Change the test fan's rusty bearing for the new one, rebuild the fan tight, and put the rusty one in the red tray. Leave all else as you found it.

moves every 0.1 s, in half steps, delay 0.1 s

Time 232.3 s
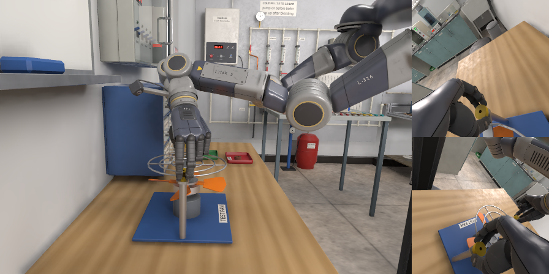C512 R489550452500600500553499415019t516530624i524563625m506565625r490540560l479539555e546511469 L488550393500600499473501596019t516470623i524437625m506434625r491460559l479460554e556514405

R503498497500506500500t502524491i498491497m499487495l500501498 L503498500501506501500t501483494i498509497m500511496l500499498
R504498496501540501500t502525491r500501498l500501498e521534484 L503498500501540501500t501484495m499510496r499499498l500499498
R503498494501578501500m499486494r500501498 L501498501500578500500t500485495
R503498494500602500500i499491497l500501499 L501498501500602500500t500484495r499499499
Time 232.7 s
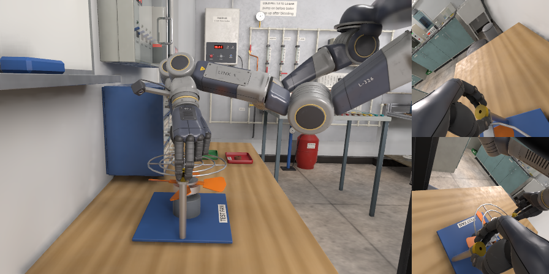C512 R489550452500600500535500406019t516530624i523563624m505565625r490541557l478541552e550518466 L488550393500600500493500600019t516470623i524437625m506435625r490459557l478459552e562522404

R503498494500614500500 L501498501500612500500t500483495r500498499
R501498493500618500500t501524491m500487495r499502499e574568451 L503498500500618500500t500480494i498511497m500512496
R500498494500620500500 L503498500499620501500t501479492m500512495
R501498496500620500500 L504498498499620501500
